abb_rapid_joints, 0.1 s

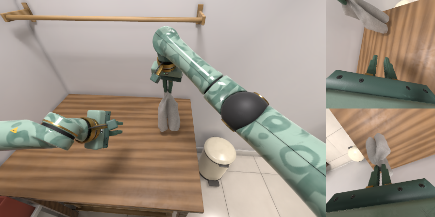R joints 84 -8 -47 46 83 -128 -81, 636 -21 310, 21 -5 -98, 26 97 1, 8. L joints 92 60 -103 134 51 -61 9, 473 162 254, 63 -34 -70, -73 5 -68, 20. Torso joints 326. Base. Head 0 43. Camera 153 0 648, 73 0 -68, 0 -100 0
T_ROB_R: MoveAbsJ [84.1,-7.8,-47.2,46.4,82.9,-128.0,-80.9], vmax, fine, tool0;
T_ROB_R: g_MoveTo 7.9;
T_ROB_L: MoveAbsJ [91.8,60.3,-103.1,134.0,50.7,-61.2,9.1], vmax, fine, tool0;
T_ROB_L: g_MoveTo 19.7;
Set_torso [326.5];
Set_base [0.0,0.0,0.0];
Set_head [-0.1,43.0];

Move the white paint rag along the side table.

T_ROB_R: MoveAbsJ [82.6,-8.4,-49.6,47.2,77.9,-121.1,-90.5], vmax, fine, tool0;
T_ROB_R: g_MoveTo 5.2;
T_ROB_L: MoveAbsJ [91.7,61.6,-103.3,132.7,50.7,-58.7,6.5], vmax, fine, tool0;
